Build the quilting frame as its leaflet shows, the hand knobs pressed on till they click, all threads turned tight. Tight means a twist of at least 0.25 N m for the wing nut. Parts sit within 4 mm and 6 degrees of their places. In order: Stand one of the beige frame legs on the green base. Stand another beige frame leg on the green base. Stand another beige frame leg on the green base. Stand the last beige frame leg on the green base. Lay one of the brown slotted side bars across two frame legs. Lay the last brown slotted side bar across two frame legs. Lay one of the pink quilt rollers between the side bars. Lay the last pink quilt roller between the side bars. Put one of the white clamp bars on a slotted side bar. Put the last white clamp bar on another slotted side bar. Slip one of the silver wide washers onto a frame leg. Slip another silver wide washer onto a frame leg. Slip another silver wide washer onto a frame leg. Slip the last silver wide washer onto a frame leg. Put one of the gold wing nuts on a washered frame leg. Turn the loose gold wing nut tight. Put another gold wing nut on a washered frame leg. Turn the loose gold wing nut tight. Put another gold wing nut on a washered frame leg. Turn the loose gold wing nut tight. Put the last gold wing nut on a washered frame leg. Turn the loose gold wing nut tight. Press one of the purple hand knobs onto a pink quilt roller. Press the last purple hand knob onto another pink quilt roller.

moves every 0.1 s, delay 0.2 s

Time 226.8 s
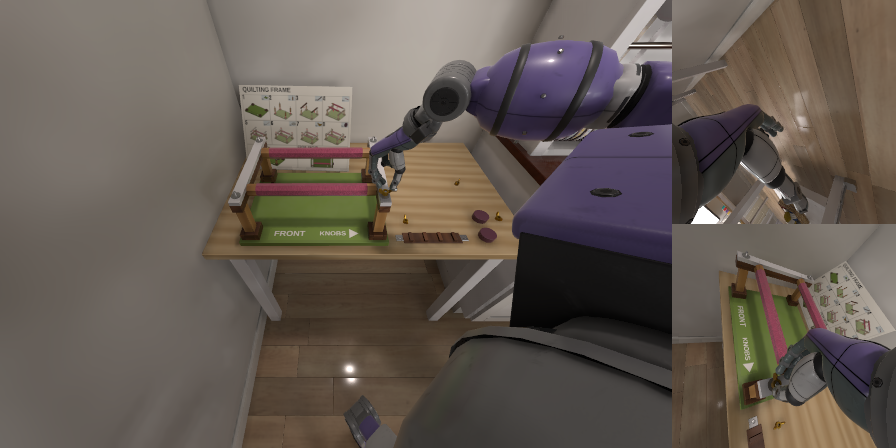C550 R529586355515598489421519559017t515530625i524563625m506563625r490541565e601524304 L496710137592540493533436569096t515512623i521394624m504394625r487393622e452601168 E460550

R501500498500441500500
R502500499500439500500
R502500499500437500500
R503500500500438500500
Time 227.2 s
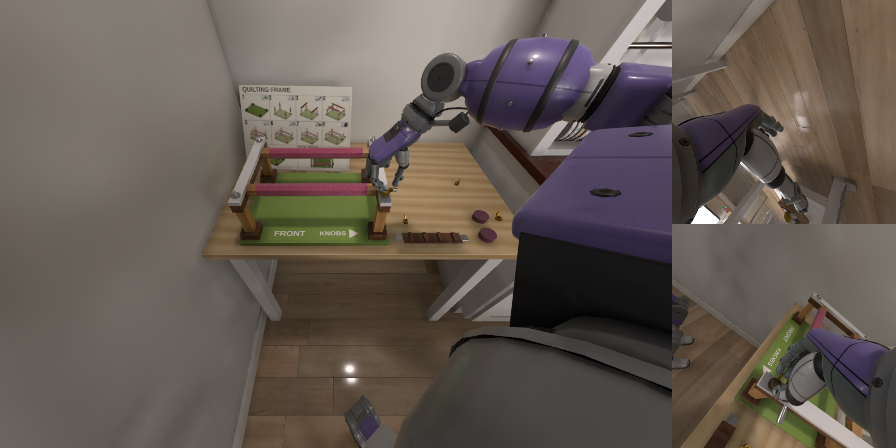C550 R530586354518598504403519482018t515530625i524563625m506563626r490541566e598526308 L496710137592540493533436569096t515512623i521394624m504394625r487393622e451601168 E460550

R503501500500437499500
R503502501500437499500e472510522
R502506501500447499500
R502512501500469499500
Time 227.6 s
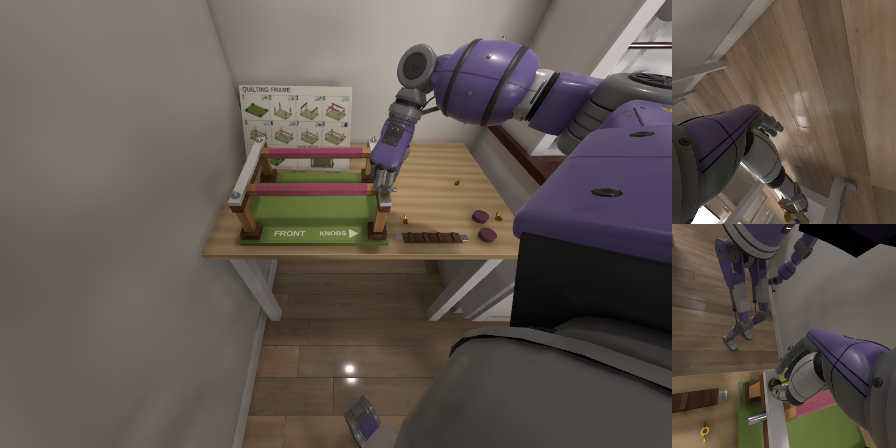C550 R531586355508598516452518414018t515530625i524563625m506563626r490541566e588533318 L496710137592540493533436569096t515512623i521394624m504394625r487393622e451601168 E460550

R501516500500499498500
R500510500500530499500
R498503499501552499500
R498500499500561500500
